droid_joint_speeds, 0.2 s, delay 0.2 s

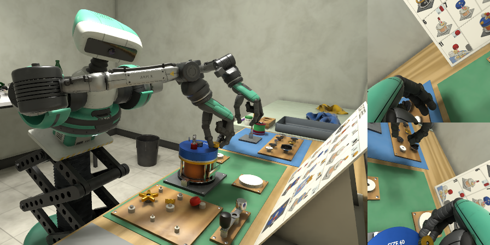R joints 127 33 -91 89 96 -61 10, 631 -10 115, 0 0 -100, 66 75 0, 13, tips 9 32 124, 24 59 125, 5 62 126, -10 41 58, -22 40 53. L joints 139 58 -101 103 77 -74 53, 636 235 132, 0 0 -100, -100 -9 0, 29, tips 15 -24 124, 24 -69 125, 6 -69 125, -10 -40 66, -22 -40 59. Torso joints 70. Base. Camera 923 -683 356, -49 83 -25, 85 52 5

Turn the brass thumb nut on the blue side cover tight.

[0.15, -0.15, -0.13, 0.09, -0.40, -0.32, 1.17, 1.00, 0.000, 0.000, 0.000, 0.000, 0.000, 0.000, 0.001, -0.004, -0.005, 0.000, 0.003, -0.006, -0.002, 0.005, -0.004, 0.00, -0.01, 0.00, 0.00, 0.00, 0.00, 0.00, 0.69, 0.000, 0.000, 0.000, 0.000, 0.000, 0.000, 0.000, 0.000, 0.000, 0.000, 0.000, 0.000, 0.000, 0.000, 0.000, 0.000, 0.000, 0.000, 0.00]
